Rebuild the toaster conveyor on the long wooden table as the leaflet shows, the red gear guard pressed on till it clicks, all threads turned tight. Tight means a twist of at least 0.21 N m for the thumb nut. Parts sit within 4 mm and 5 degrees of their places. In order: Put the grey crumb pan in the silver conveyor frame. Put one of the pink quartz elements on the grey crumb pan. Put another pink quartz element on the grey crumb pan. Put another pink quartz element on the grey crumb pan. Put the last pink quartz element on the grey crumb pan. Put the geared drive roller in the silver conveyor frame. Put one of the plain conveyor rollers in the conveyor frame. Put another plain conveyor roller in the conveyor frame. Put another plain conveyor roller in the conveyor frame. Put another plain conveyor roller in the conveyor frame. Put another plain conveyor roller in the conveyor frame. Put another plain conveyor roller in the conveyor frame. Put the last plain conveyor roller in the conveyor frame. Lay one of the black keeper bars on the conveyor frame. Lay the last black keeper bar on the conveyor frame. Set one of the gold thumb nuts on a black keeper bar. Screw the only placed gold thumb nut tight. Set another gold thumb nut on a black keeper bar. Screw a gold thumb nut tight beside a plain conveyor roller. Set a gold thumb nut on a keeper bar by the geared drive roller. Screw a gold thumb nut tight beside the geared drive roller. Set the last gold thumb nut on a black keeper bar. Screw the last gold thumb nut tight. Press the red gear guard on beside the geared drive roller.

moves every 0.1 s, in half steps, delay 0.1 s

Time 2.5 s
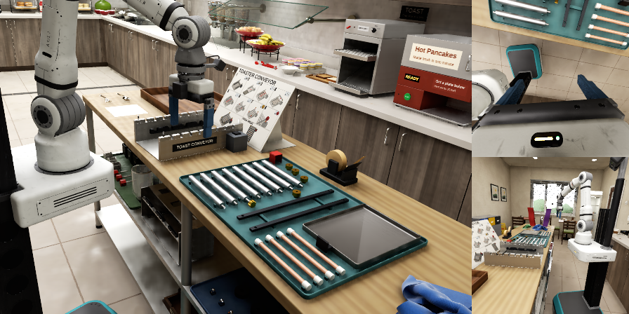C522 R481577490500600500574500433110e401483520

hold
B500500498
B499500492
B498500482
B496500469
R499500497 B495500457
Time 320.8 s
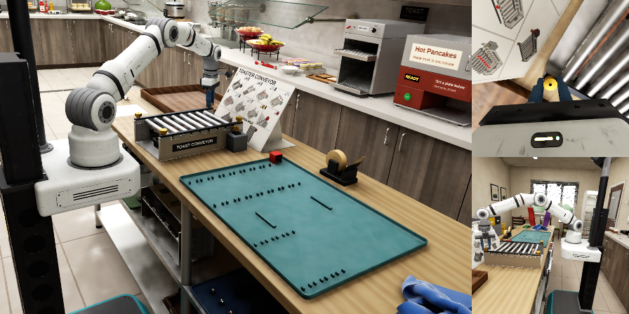C522 R481620696500600500460500409027e442534616

R496500498500630500500
R496500498500632500500
R496500498500632500500
R496500498502622501500
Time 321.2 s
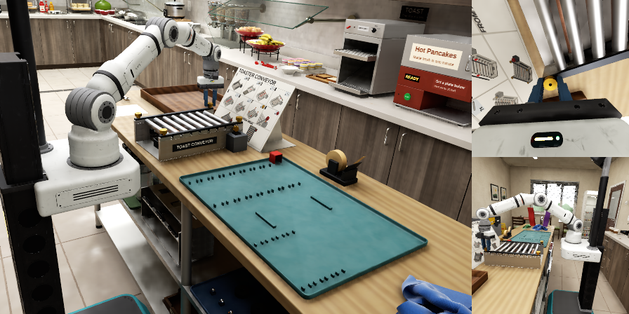C522 R480620696500600500403500475026e442534616

R498500499502580501500
R498500499500534500510
hold
hold
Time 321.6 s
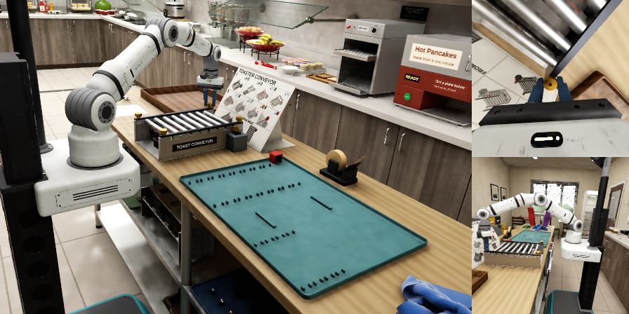C522 R480620696500600500402500521034e442534616

hold
R500498500500492500500
R500498500500454500500
R500498500500412500500
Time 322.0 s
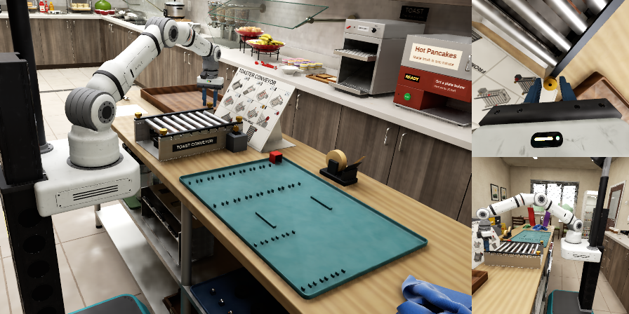C522 R480620696500600500401500517036e442534616

R500500500500388500500
R500500500500382500500
R500500500500382500500
R499500497500382500500
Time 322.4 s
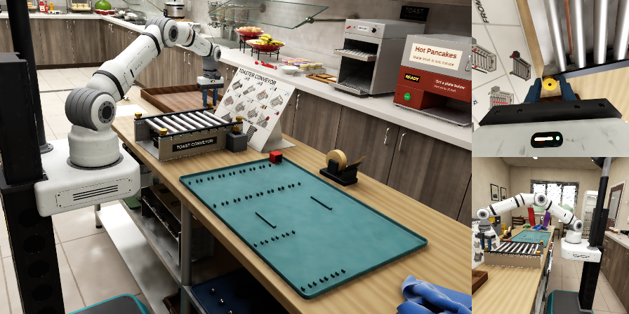C522 R480620696500600500417500444036e442534616

R499498497500382500500
R500498500500380500500
R500500500500380500500
R500500500498382499500
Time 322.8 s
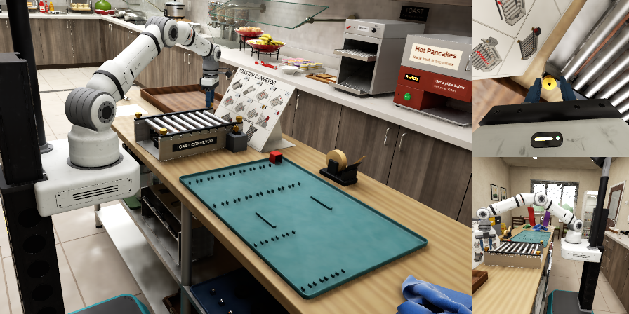C522 R480620696500600501495501400036e442534616

R500500500498382499500
R500498500500382500500
R500500500500382500500
R500500500500390500500
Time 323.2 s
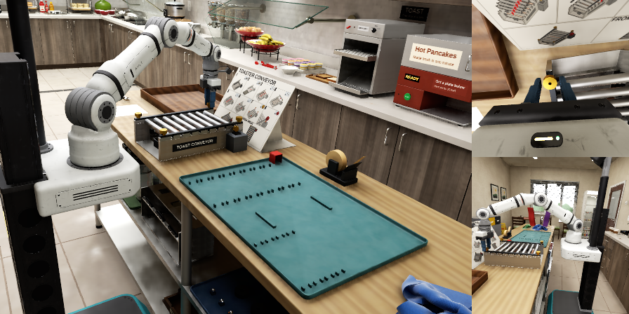C522 R480620696500600500562500421036e442534616

R498500499500426500500
R498500499500468500464
hold
hold
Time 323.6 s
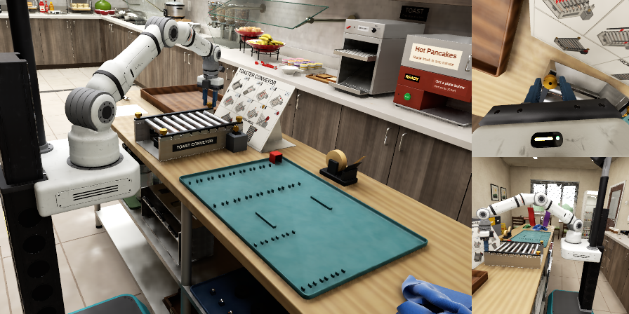C522 R480620696500600500589500455031e442534616

hold
R500500500500510500500
R500500500500548500500
R500500500500590500500
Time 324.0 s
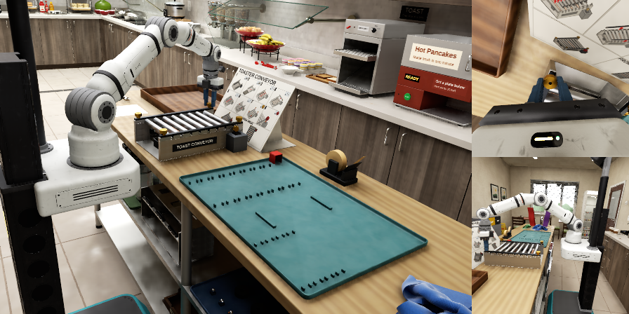C522 R480620696500600500583500444027e442534616

R500500500500614500500
R501500498500620500500
R501500498500622500500
R501500498500622500500
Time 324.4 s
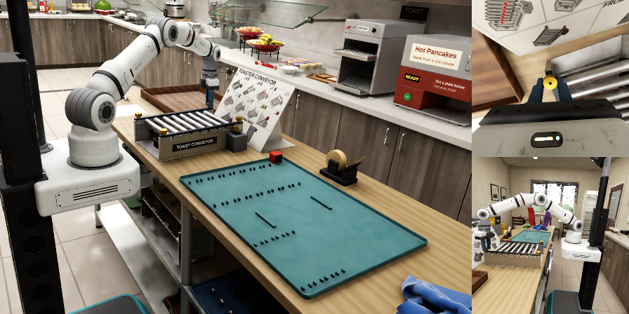C522 R480620696500600500527500404027e442534616

R502500496500622500500
R502500496500620500500
R502500495500620500500
R502500495500622500500
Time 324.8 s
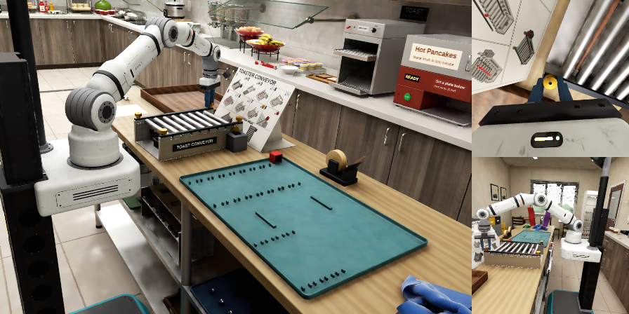C522 R480620697500600500447500415027e442534616

R501500494500622500500
R501500494500614500500
R497500497500576500500
R498500499500534500500
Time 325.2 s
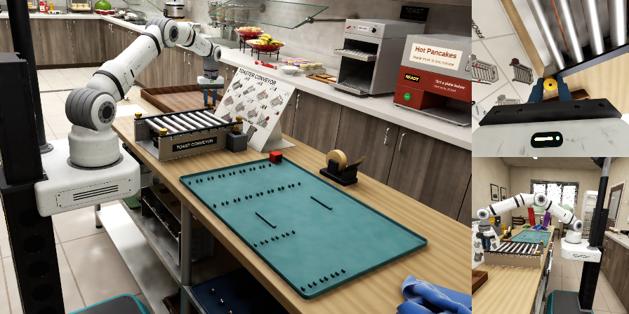C522 R480620696500600500402500482027e443534616

hold
hold
R498500499500502500513
hold
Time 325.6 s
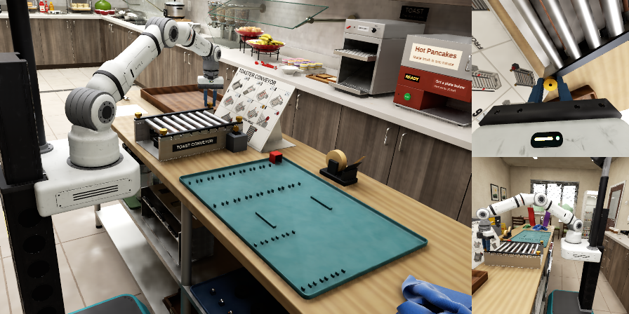C522 R480620696500600500401500485027e442534616

hold
R500498500
hold
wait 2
R500472500
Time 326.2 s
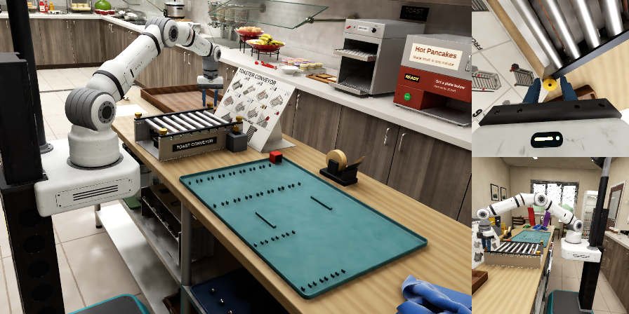C522 R480620696500600500401500486040e442534616

R504448495500498500514
R526440468502496501500
R551456435500492500500
R572476414500490500500
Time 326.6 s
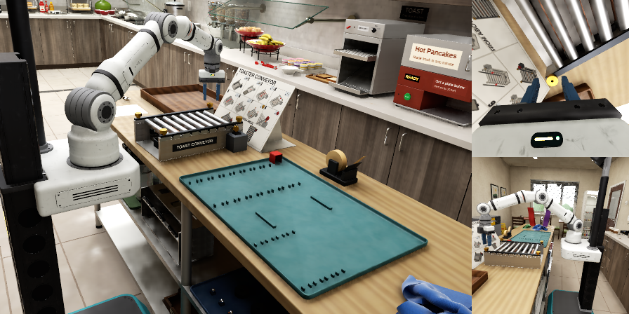C522 R483612692500600501401500484049e443530613

R574490408500488500500
R574498408500486500500
R575498406500486500500
R576500405498488499500
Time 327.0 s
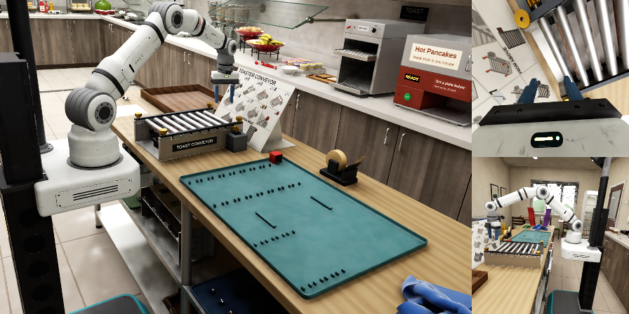C522 R498610674500600501403500475054e448521603

R576500405498488499500
R575500406498488499500
R577500407500488500500
R577506407500488500500
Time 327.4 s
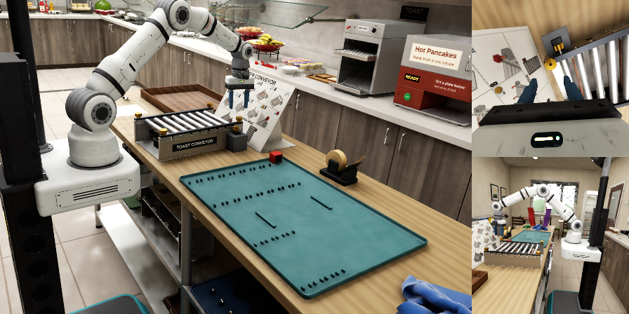C522 R514610656500600501406500467054e455517593

R575514406500488500500
R573524410498488499500
R571532411498486499500
R569544415500486500500
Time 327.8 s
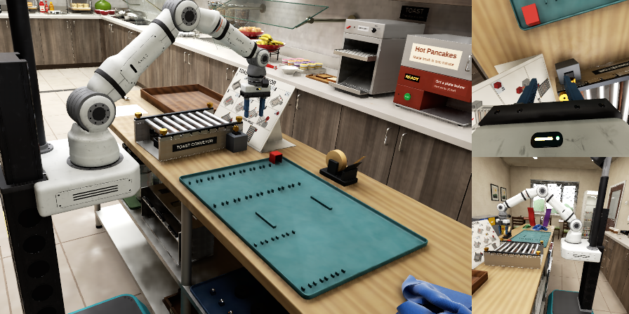C522 R529613638500600501409500459054e463516585

R568552417500488500500
R564556421500488500500
R558556430498490499500
R544544445498492499500
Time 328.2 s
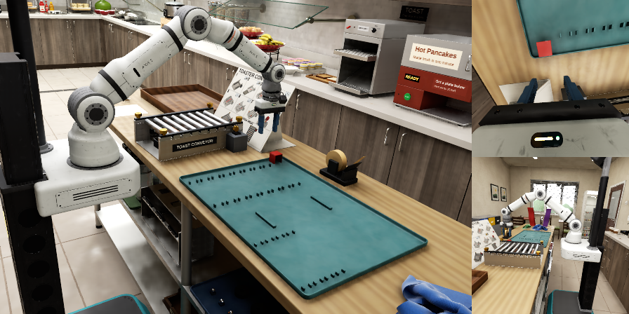C522 R543624622499600501413500451054e472521579

R531530461501494498500
R513514480
hold
R500500500498500499500
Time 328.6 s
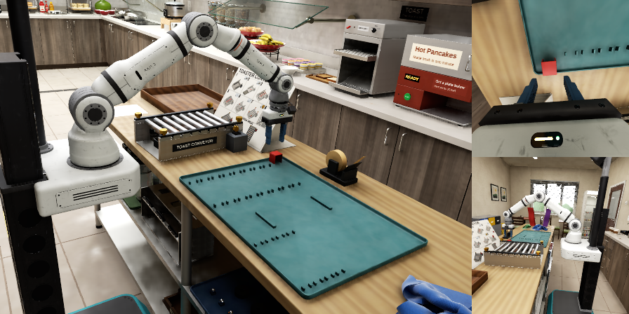C522 R548629615500600501415501448054e477526575

hold
hold
hold
R506518492
R511538485
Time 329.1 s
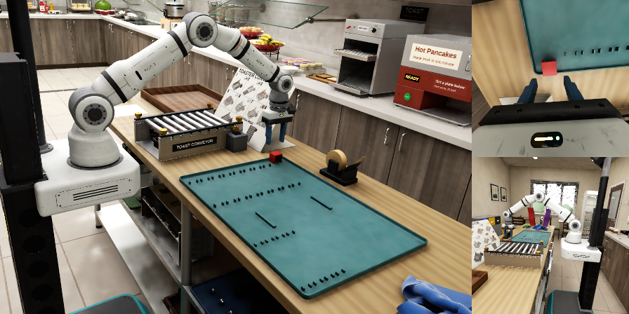C522 R549629615500600500415500448054e477526576

R512552483
R507550490
R502546495
R501540498
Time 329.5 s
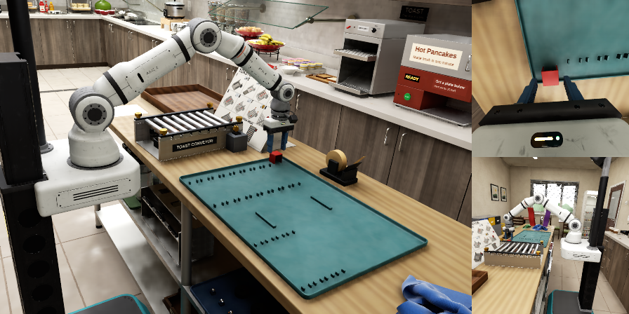C522 R551639612500600500415500448054e481532576

R500526500
hold
hold
R500498500500500500460
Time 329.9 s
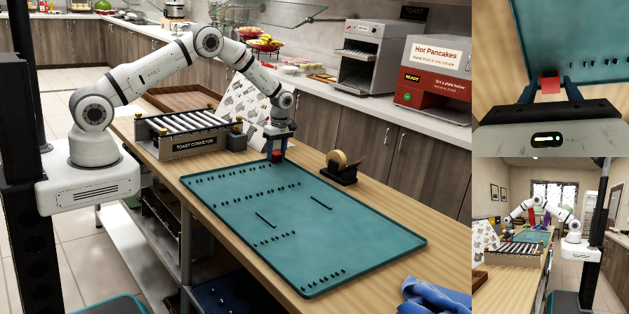C522 R551644612500600500415500448054e482534576

R501498498500500500460
R500500500500500500460
hold
R500500500500500500460
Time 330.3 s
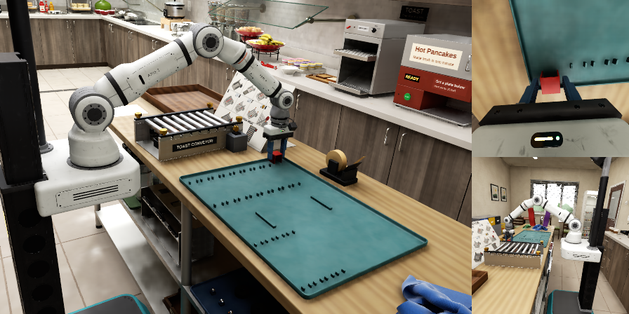C522 R551644612500600500415500448044e482533576

R500498500500500500464
hold
hold
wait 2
R500474500
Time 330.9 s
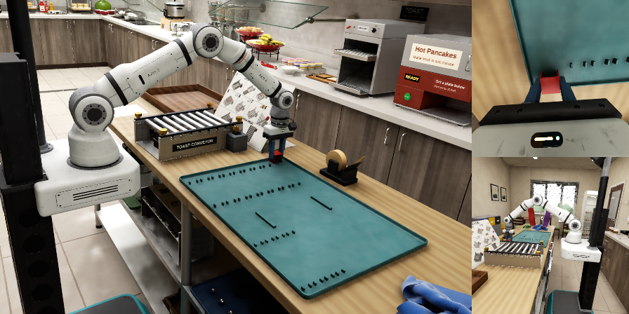C522 R551644612500600500415500448035e482533576

R498444499500498500500
R497410501500494500500
R492398503500484500500
R484404512500456500500
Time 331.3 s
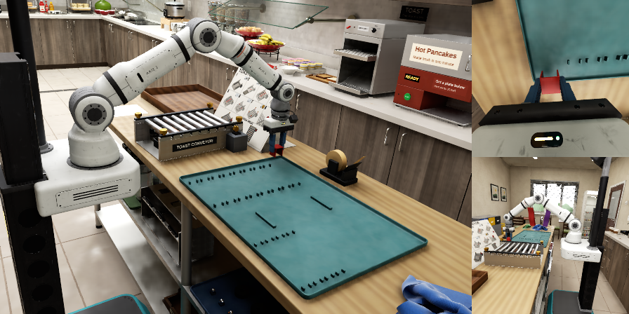C522 R550634612500600500416500446035e479528575

R469426519499426502500
R462454527499408502500
R461476528500404500500
R461486528500402500500
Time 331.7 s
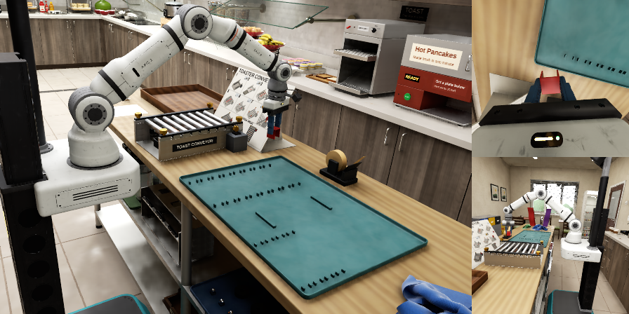C522 R544618616500600500454500411035e471518575

R462490527500402500500
R461488528500402500500
R461488528500402500500
R461488528500402500500
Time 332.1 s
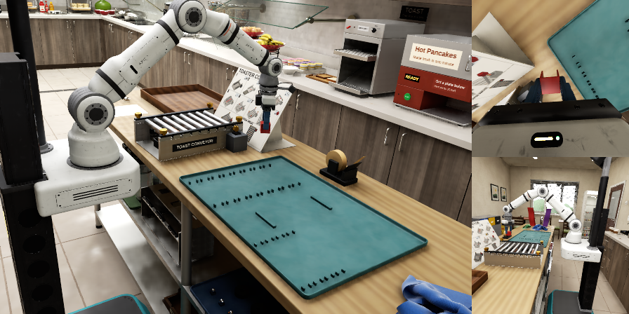C522 R538616621500600501512501401035e468515576

R461488528500402500500
R462488527499402502500
R461486528500400500500
R462488527500400500500
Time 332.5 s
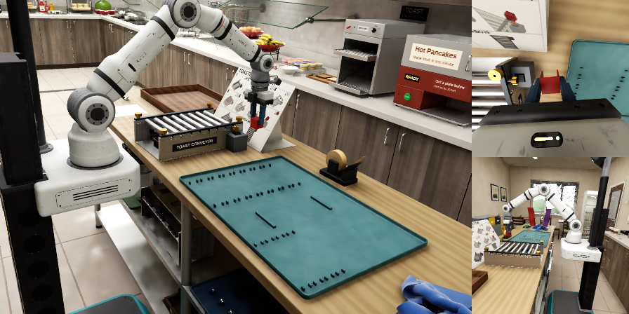C522 R529613627500600500577501437035e462512579

R459488528500402500500
R462488527500402500500
R461488528500402500500
R462490527500406500500
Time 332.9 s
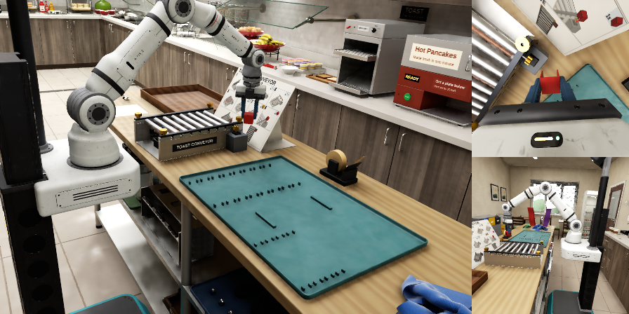C522 R521611633500600501600500501035e457509580

R464490526500412500500
R474490519500432500500
R482492512500452500500
R490496507500474500500
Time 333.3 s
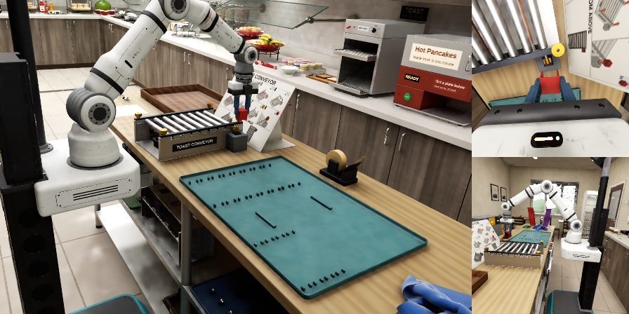C522 R515609637500600500587500549035e454508582

hold
hold
hold
hold
R495520506
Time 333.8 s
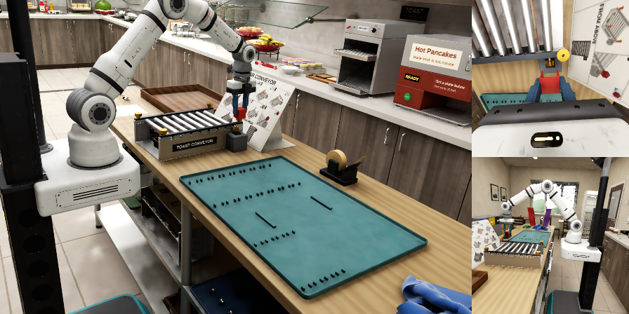C522 R514609638500600500581500559035e454507582

R489538515502500501500
R489554515
R493552510
R497552503
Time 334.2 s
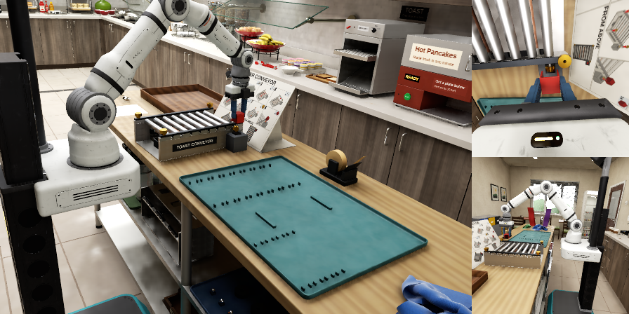C522 R512617640499600501581500559035e455511585

R499546502
R500538500
R499526497
R499514497
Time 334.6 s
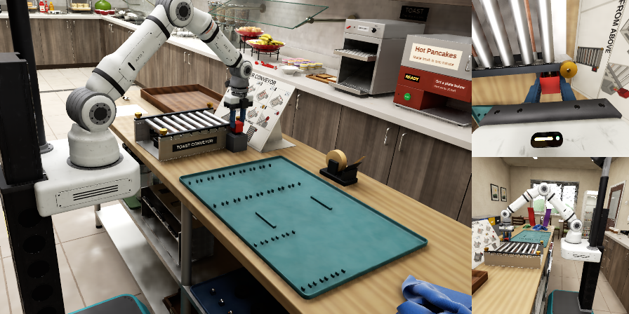C522 R512625641499600501581500559035e457513587

hold
hold
hold
R500506500
R500512500
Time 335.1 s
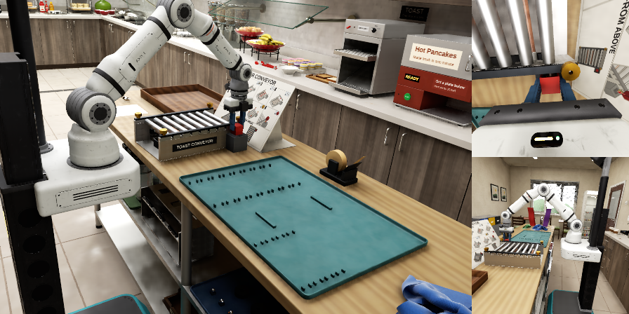C522 R512627640499600501581500559035e458514587

R500518500
R500524500
R500526500
R501522498
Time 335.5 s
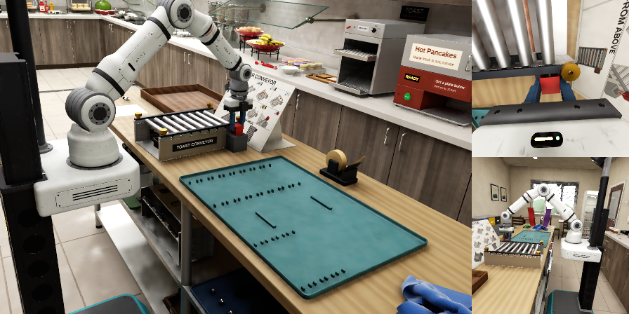C522 R512627641500600501581500559035e458515588

R501516498
R499508497
R499500497
R499492497
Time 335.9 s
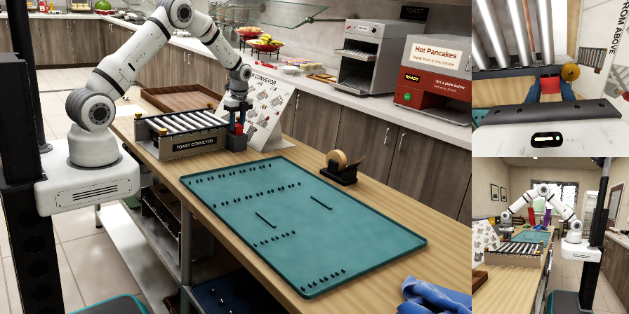C522 R512627641500600501581500559035e458515588

R499490497
hold
hold
R499490497500500500513
hold
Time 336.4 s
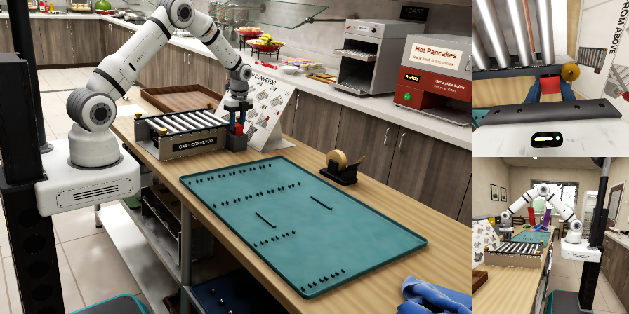C522 R512627641500600501581500559035e458514587

hold
hold
hold
hold
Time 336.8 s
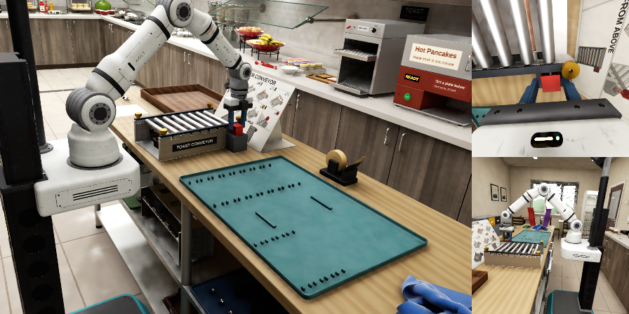C522 R512626640500600501581500559048e457514587

R500500500
hold
hold
R500478500500500500522
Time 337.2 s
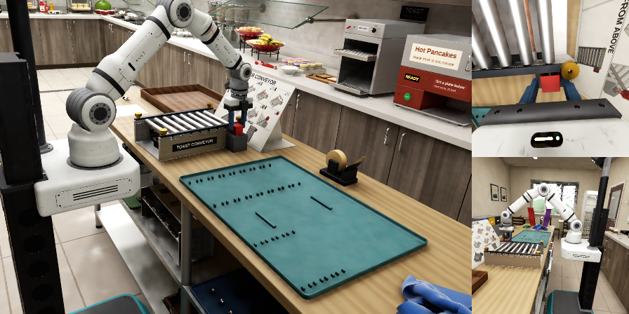C522 R512626640500600501581500559048e458514587

R500454500
R500426500
R498412499
R498408499
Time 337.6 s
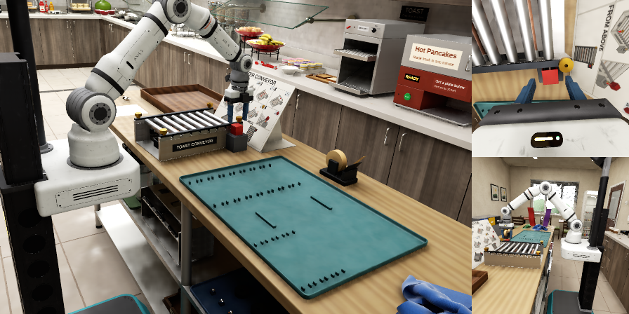C522 R512616640500600501581500559065e455511585

R498414499
R500434500
R500454500
R500478500
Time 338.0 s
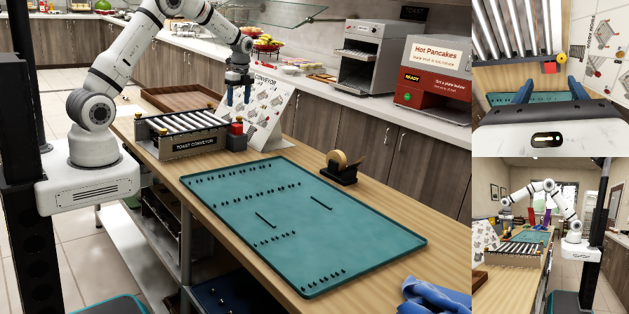C522 R512600640500600501581500559070e450504581

hold
hold
hold
hold
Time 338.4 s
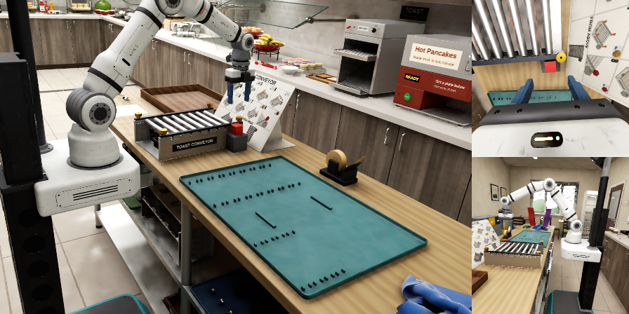C522 R512599640500600501581500559070e450504580

hold
hold
hold
hold
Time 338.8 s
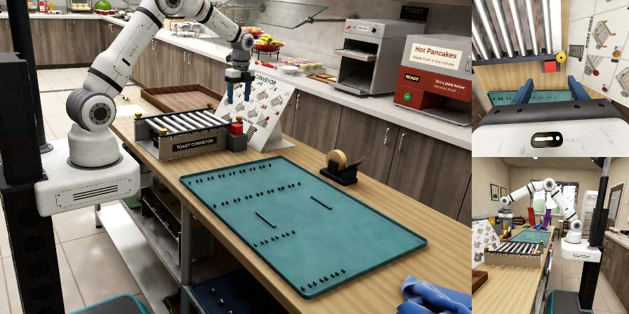C522 R512599640500600501581500559070e450504580

hold
